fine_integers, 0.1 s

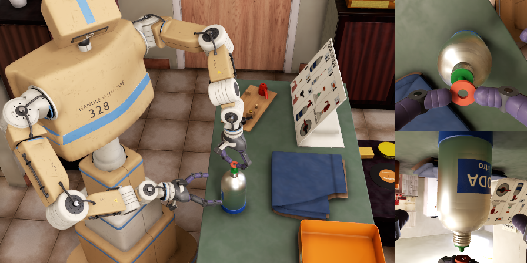R 440 61 134, 52 79 -34, -84 55 0, 110, tips 0 -64 146, 0 63 147. L 484 137 209, 6 0 -100, -99 8 -6, 20, tips 0 20 130, 0 -16 130. Base. Camera 1022 -728 1326, -45 57 -69, 80 60 -4
43973,6104,13393,-9343,17404,6608,10983,0,-6373,14583,0,6270,14697,48350,13678,20924,-21011,22740,-679,1987,0,2024,12967,0,-1623,13017,0,0,0

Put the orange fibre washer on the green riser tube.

43971,6106,13390,-9356,17408,6597,11055,0,-6445,14624,0,6301,14690,48599,13311,20597,-20988,22730,-771,512,0,1677,12816,0,-1100,12784,7,-19,-4
